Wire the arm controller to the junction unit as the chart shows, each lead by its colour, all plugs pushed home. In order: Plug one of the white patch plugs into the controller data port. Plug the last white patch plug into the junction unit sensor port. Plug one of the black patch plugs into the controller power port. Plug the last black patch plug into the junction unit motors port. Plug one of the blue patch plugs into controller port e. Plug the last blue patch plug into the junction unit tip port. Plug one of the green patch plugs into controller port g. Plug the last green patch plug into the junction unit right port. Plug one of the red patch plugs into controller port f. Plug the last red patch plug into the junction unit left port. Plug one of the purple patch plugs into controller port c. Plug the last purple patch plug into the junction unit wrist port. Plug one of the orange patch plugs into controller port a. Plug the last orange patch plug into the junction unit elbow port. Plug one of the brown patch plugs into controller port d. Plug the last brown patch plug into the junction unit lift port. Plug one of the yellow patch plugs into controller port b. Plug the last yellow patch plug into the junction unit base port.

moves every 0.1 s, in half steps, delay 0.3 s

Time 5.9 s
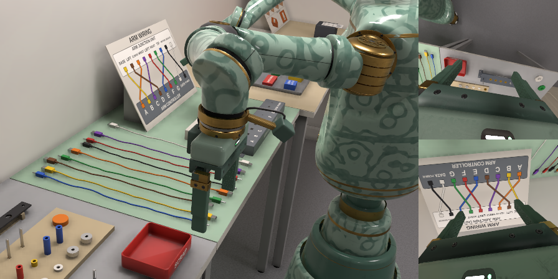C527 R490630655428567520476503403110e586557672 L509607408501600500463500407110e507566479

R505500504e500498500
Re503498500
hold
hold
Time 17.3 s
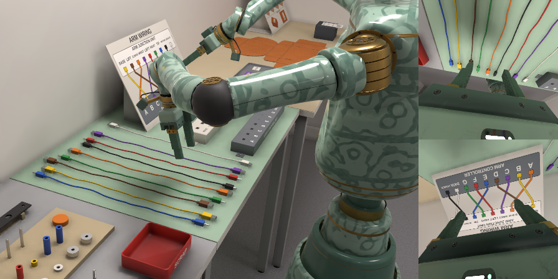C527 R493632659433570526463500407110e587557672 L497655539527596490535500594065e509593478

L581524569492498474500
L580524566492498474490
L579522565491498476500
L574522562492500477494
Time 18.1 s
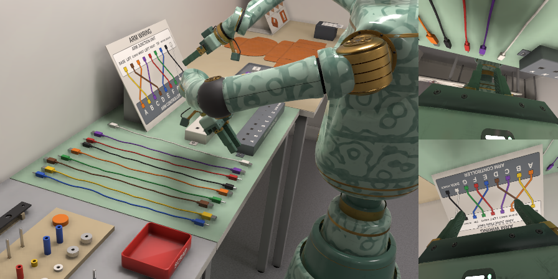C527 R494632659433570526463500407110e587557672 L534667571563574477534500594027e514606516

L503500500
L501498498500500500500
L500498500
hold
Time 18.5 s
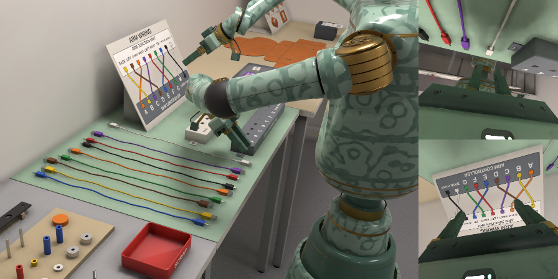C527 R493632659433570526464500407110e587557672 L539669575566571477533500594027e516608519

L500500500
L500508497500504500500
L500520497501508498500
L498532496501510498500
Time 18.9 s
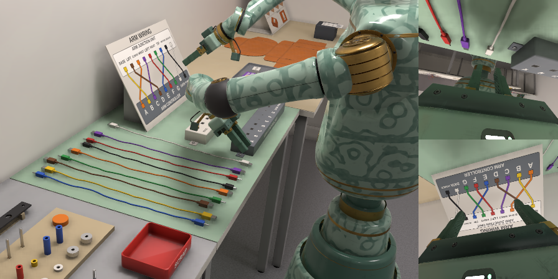C527 R493632659433570526464500407110e587557672 L539668575567571477533500594027e516608519

L496542495500510500500
L500538497502508501500
L501528498e509508511
L500516500e502502507
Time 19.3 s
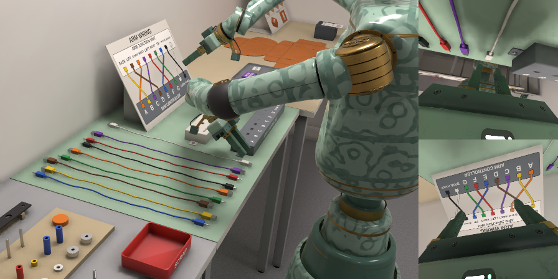C527 R494632659433570526463500407110e587557672 L538674574566570473539500592027e519611523

L500506500
hold
hold
hold
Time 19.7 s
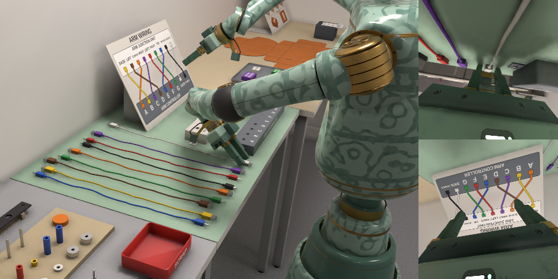C527 R494632659433570526464500407110e587557672 L538679574565571471541499591027e521613525

L500500500500500500473
hold
hold
hold
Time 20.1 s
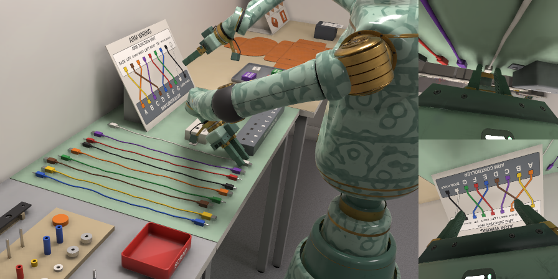C527 R493632659433570526464500407110e587557672 L538680574565571471541499591015e521613524

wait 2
R502500497 L501488498
R506500495e505510506 L501472498
R510500490 L504450495500500503500
R513502485e507510508 L509430491501500506500
R516502482e512514511 L515416483503498510500
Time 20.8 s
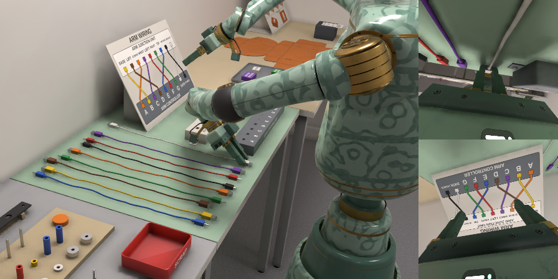C527 R494632659433570526464500407110e587557672 L538679574565571471541499591015e520612524

R519502481e512516511 L521406475505498514500
R517502480e510516510 L524404471507498515500
R517504480498500499500 L528404468507498518500
R517502480 L527402470507498518500
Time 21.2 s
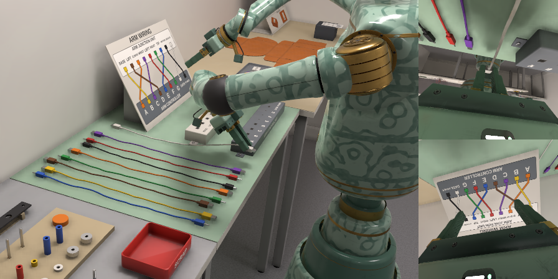C527 R497632656433570526464500407110e589561674 L540662571560576474540500592015e511600513

R519502481 L525404469505498516500
R518504479 L526406467506498519500
R515506479500500500493 L522416467507500518500
R503510472 L512446464505504514500
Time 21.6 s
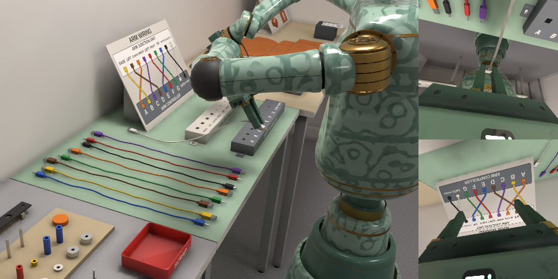C527 R500633652434570526463500407110e590562675 L545643565550584480538500592015e507590505

R487518463498502499479 L497480460505510511500
R465526452498504499500 L479522455502518507500
R451534442500504500482 L467556451502522504500
R438540435500506500500e420526437 L461574449502524504500
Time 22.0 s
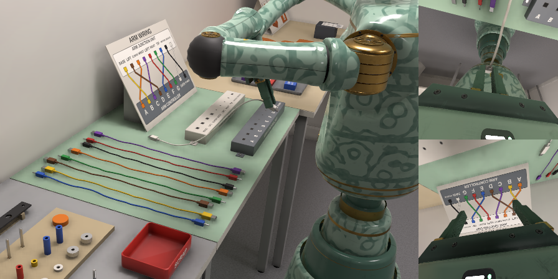C527 R503635647434570526464500407103e588563675 L550627558538591484539500592015e505576498

R434542432500506500482e420532427 L458582449502526504500
R434542432502506501500e426536418 L458584449502528504500
R432542433500506500484 L459580450502526504500
R435544433500506500500 L464572454502522504500
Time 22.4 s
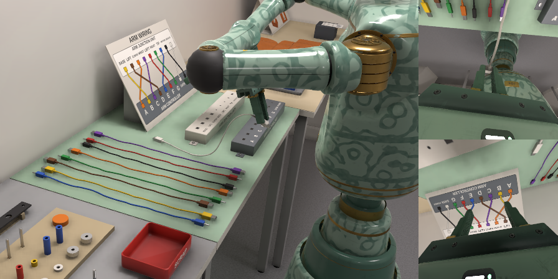C527 R490644633436571528459499409055e569570660 L542639546531593480555499584015e506586485

R438546432499504502492 L468562462502520504500
R445550433499504502500 L477542473500514503500
R456552435e473552408 L488524486500508503500
R470546446 L495510494
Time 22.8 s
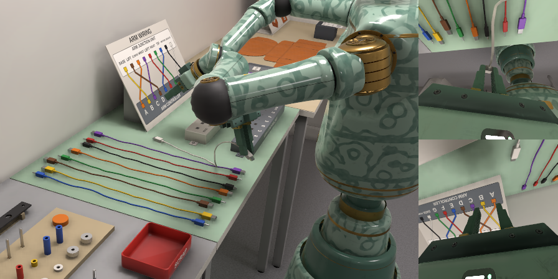C527 R477653620437571532455500411035e559578645 L534655537526593476568500573015e509595478

R483536463
R491524479
R496510492
hold
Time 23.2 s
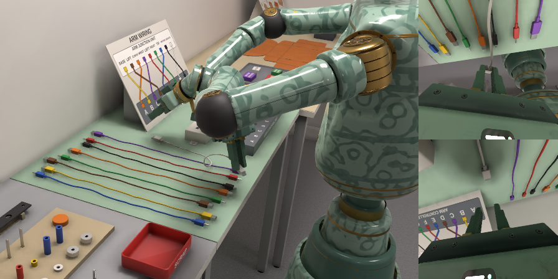C527 R467665605438571532453500412027e553592623 L530661533523594475574500568015e511598475

hold
hold
R506508499502496501500
R514518498502490501500
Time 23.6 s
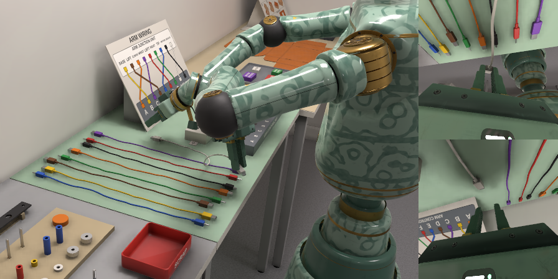C527 R466667603437571532454499411027e553593622 L530661533523594475573500568015e511598475

R524532498500482500500
R530542497500478500500
R521542498500484500500
R511534498500492500500
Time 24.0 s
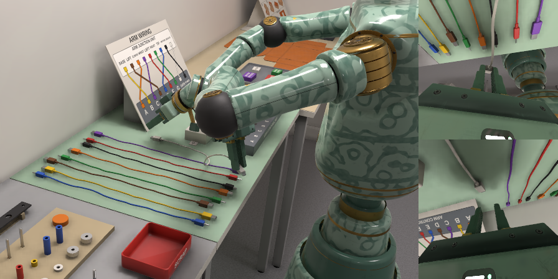C527 R468670602435570529459500409027e554594625 L530661533523594475573500568015e511598475

R506524499
R503512500e506518502
hold
R500500500
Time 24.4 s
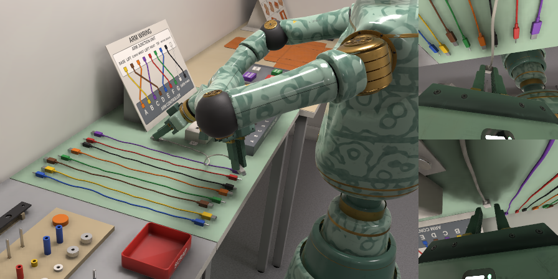C527 R472678602433571523468500405027e555598627 L530661533523594475573500568015e511598475

hold
R500498500500500500473
R502498501
hold
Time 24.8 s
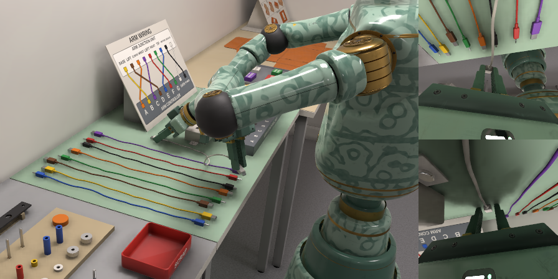C527 R472680602433570523468500405027e556600627 L530661533523594475573500568015e511598475

hold
hold
hold
R504486498 L496498502503498502500
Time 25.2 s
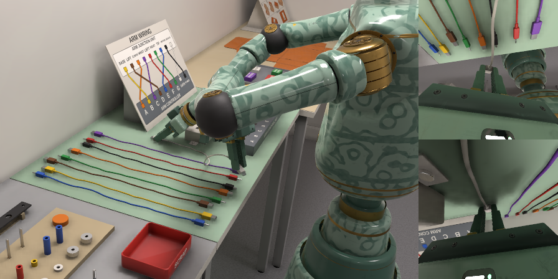C527 R472680602433571523468500405015e556600627 L530661533523594475573500568015e511599475

R507472498500498500500 L490496507505496506500
R511452498504496498500 L482492514508490513500
R517438497510492497500 L472490522513486519500
R519434501520480493500e496440526 L464488526517484525500
R519442509534466488500e495434521 L461486526517482525500
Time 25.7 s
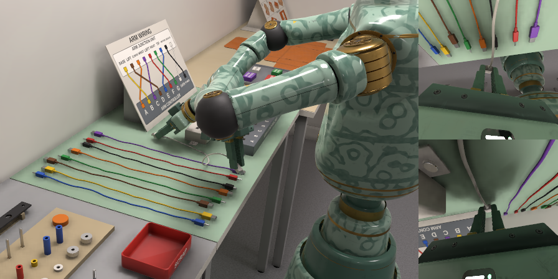C527 R473676602433571522469500405015e556598629 L529661534520595478572501570015e511598474

R517452515546454481500e497436515 L460484528518482526500
R516464519555446479500e501452516 L460486528518482526500
R515468523558442478500e506462519 L458484526518480526500
R517468525558442478500e507466520 L458484526519480529500
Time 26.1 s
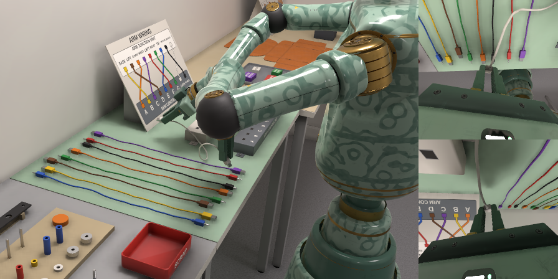C527 R477661603433571522495526404015e555583636 L519657540502600493560504580015e512598472

R516468522558442478500e511468523 L460484528519482529500
R518470523560440479500e511478525 L460484528518482526500
R518470526558440478500e512470524 L466482530517484525500
R519472531558442478500e516472526 L474482533515488523500
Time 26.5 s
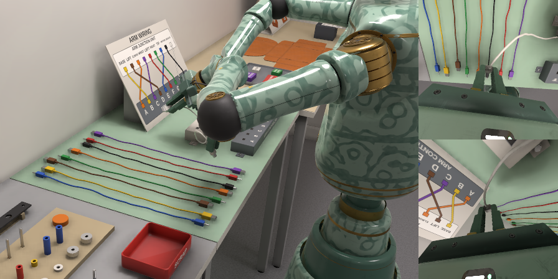C527 R481654608434571524542561433015e557575641 L510654547482598506547503588015e513598471

R526472536558442478500e523478537 L484484538512492521500
R530474540558440478500e526476539 L495486544510496520500
R531476545558440478500e531478542 L503486547509498519500
R533476546557440477500e538488550 L507486548507498518500
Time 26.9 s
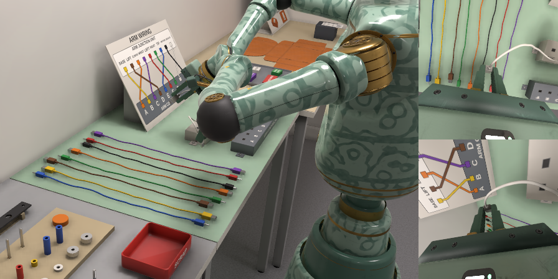C527 R485649614434571525569570482015e559570646 L504651553466593514538500593015e512599472

R535474548557440477500e542486551 L509486549505500516500
R535476548557440477500e543486546 L508486550505500516500
R535478548555440479500e546492546 L506486549507500518500
R531478545554444480500e543486539 L507486548507500518500
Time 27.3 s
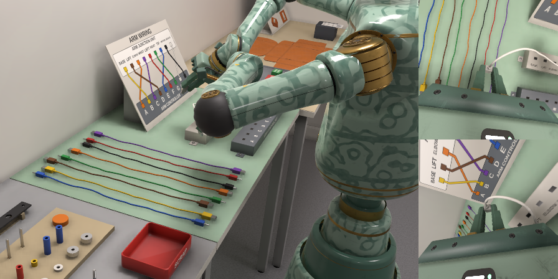C527 R492643624435571525573551545015e566566656 L504648564453587519536499593015e511601482

R527482537545454483500e540494534 L507484548507500518500
R520484527532466486500e531498525 L509484546505500516500
R512492514520480493500 L508488540505502514500
R505496506510492497500 L505490534506502512500
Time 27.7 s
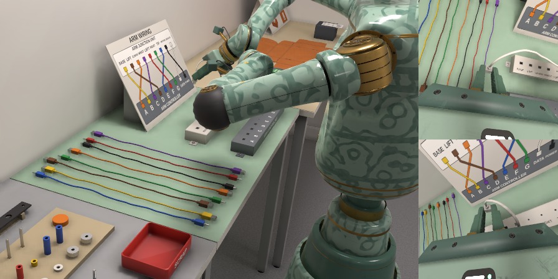C527 R500638635434571526545510589015e579563668 L506644576441578523536500593015e510603496

L505492521504500508500
L503496512
L502498507500500503500
hold
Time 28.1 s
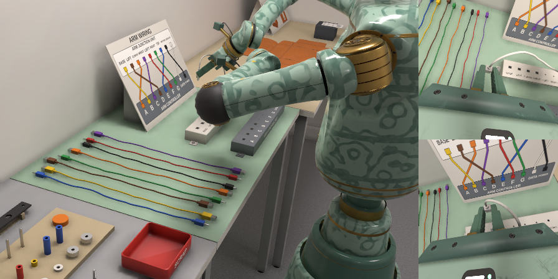C527 R501637637434571526536499593015e581562669 L507642583435572526537499593015e511604503

L501498498
R501498498500498500500
hold
hold
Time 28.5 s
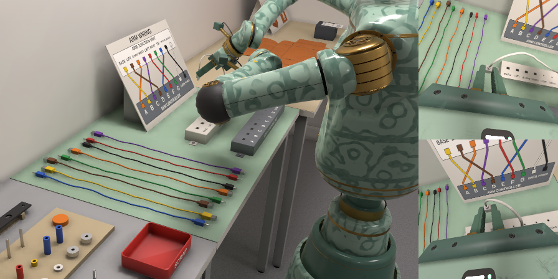C527 R501637637435571526537499593015e581562669 L507642584434570526537500593015e511605505

R500500500
B499497500
B498490500
B497483500
B496476500
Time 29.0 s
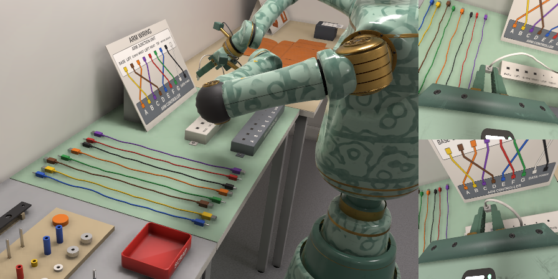C527 R501637637434571526536499593015e581562669 L507642584434570526537500593015e511605505

B495470500
B494464500
B493459500
B493455500
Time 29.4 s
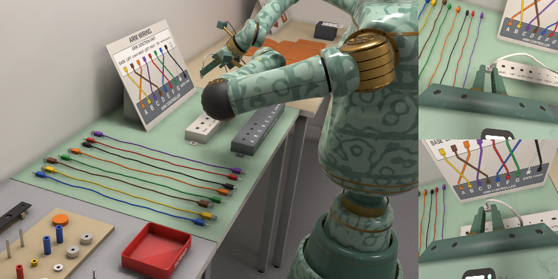C527 R506637645434571526536499593015e587562679 L512642592434570526537500593015e517605514

B492452500
B491450500
B491448500
B491447500
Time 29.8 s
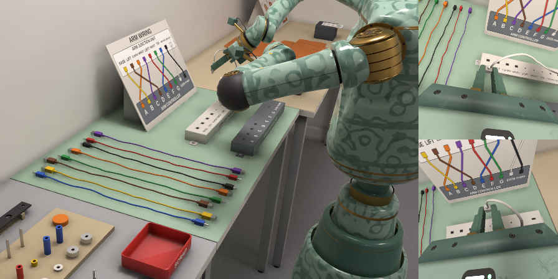C527 R514637659434571526536499593015e594562691 L521642606434570526537500593015e524605526

B491448500
B492450500
B492453500
B492456500
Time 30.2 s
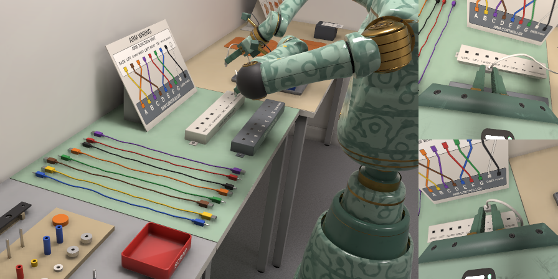C527 R527637679434571526536499593015e606562711 L533642626434570526537500593015e536605546

B493460500
B494465499
B495471499
B497478500
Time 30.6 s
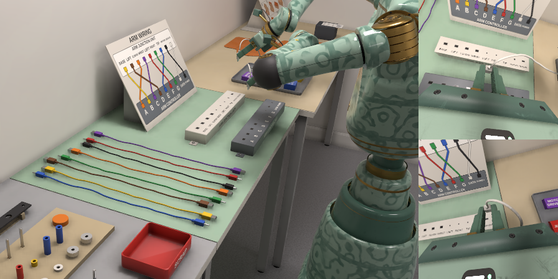C527 R538637698434571525536500593015e617562729 L544642644434570526537500593015e548605565

B498485500
B498493500
hold
hold
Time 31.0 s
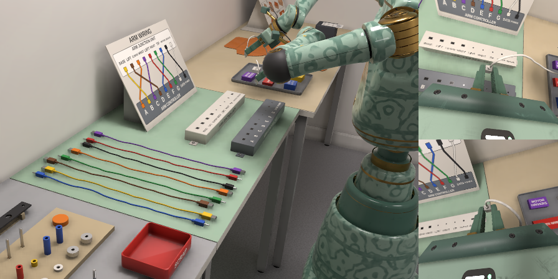C527 R545637709434571525536500593015e624562741 L551642656434570526537500593015e554605576

hold
hold
hold
hold
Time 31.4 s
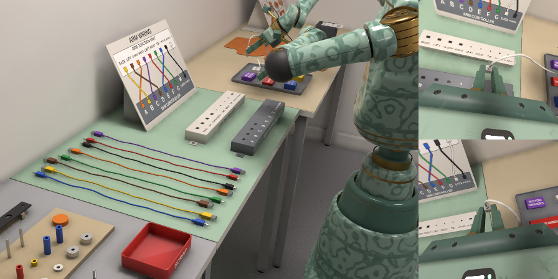C527 R546637710434571526536499593015e626562742 L552642657434570526537500593015e556605578

R507506508 L511510505
R513514517 L524526515
R519524529e528532526 L539546524
R524528535e534542528 L549560528498500499500
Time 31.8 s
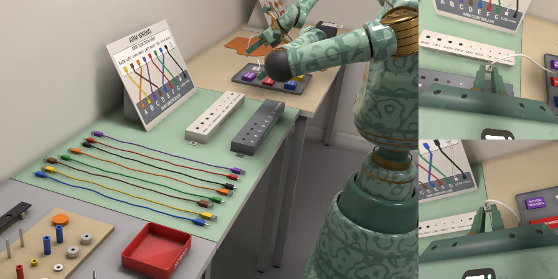C527 R546637711434571526536499593015e626562742 L552642657434570526537500593015e556605578

R520524530 L542564524
R515518521 L531562515
R509508509 L515548506
R503502502 L504528501
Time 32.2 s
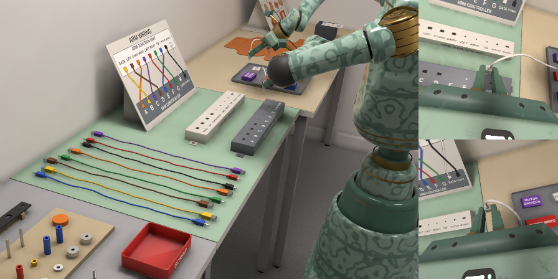C527 R549642716435571526536499593015e631568747 L560652662434571526537500593015e560611585

L501514498
hold
L500500500500498500500
hold
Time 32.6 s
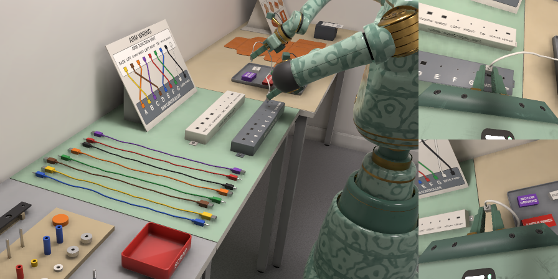C527 R551644719434571526536500593015e633570749 L564663665434571526537500593015e564616587

hold
hold
L501498498
hold
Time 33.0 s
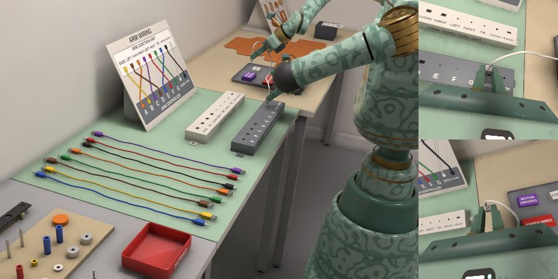C527 R551645719434571526536500593015e633570749 L563663665434571525536500593015e564616588

R502498501
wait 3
L502500501
L505504504
L508506506
L508506506
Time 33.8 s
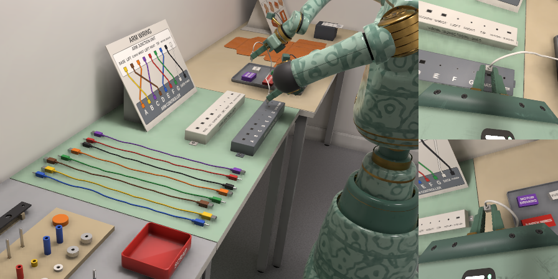C527 R552644719434571526536500593015e634570749 L563663664434571525536500593015e564616588

L507504508500502500500
L505506506
L503508502
L503508500
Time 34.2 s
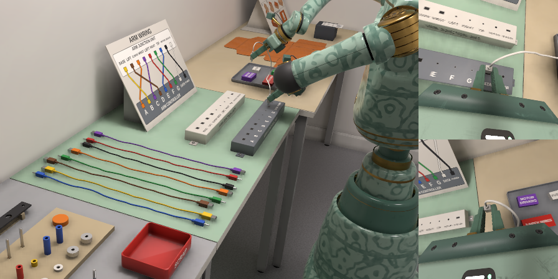C527 R552644719434571526536500593015e634570749 L565664666434571525536500593015e565617589

L501510498
L501510498
L500512500
L500514500
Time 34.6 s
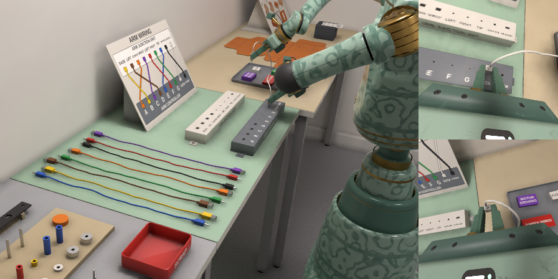C527 R552644719434571526536500593015e634570749 L565666667434571526537500593015e565617590

L500516500
L500518500
L500516500
L500520500
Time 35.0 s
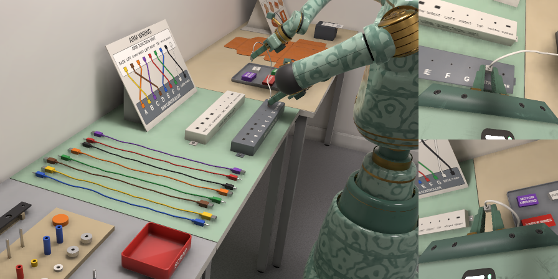C527 R552644719434571526536500593015e634570749 L565668666434570526537500593015e566618590

L499500502498500499500
L499500502498500496500
hold
hold
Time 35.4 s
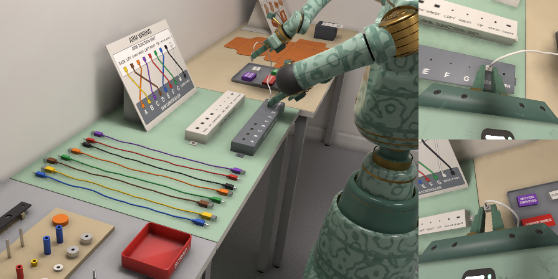C527 R552644719434571526536499593015e634570749 L566668666433569526537500593015e566618590

hold
hold
L500500500
hold
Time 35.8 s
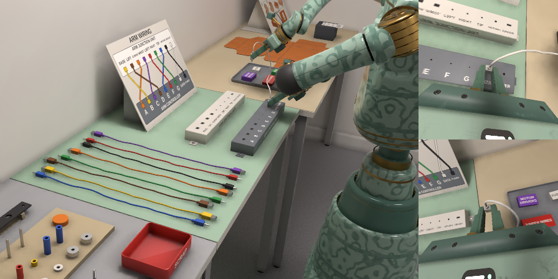C527 R552644719434571526536500593015e634570749 L565668666434571526537500593015e566618590

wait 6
L500500500500500500514
L500500500500500500512
hold
hold
hold
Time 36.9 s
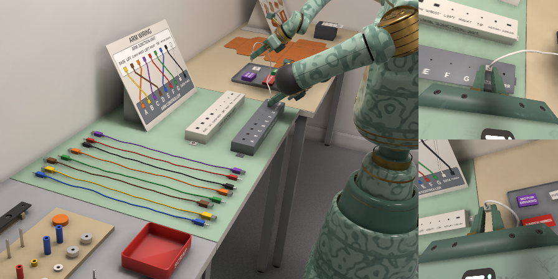C527 R552644719434571526536500593015e634570749 L565668666434571526537500593017e566618590

L503498500
L503496500
L508488496
L515476493500500497500
L517458487497500490500
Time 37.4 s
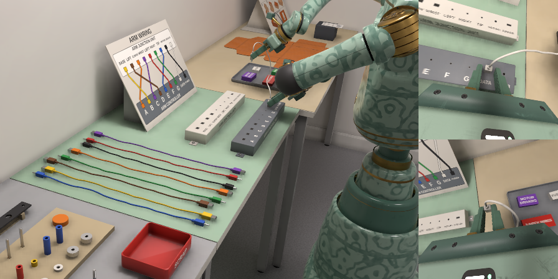C527 R552644719434571526536500593015e634570749 L566668666434571526537500593027e566618590

L515440479493500485500
L511430468491500476500
L502426460486498465500
R500498497 L490434446484498461500
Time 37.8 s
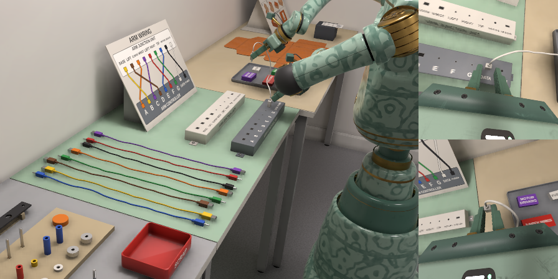C527 R552644719434571526536500593015e634570749 L569661664438574525537500593027e565618589

R498498493 L481448434484500461500
R491498479 L475462422486500462500
R481498461 L471476414486500462500
R468496439 L469484410484500464500
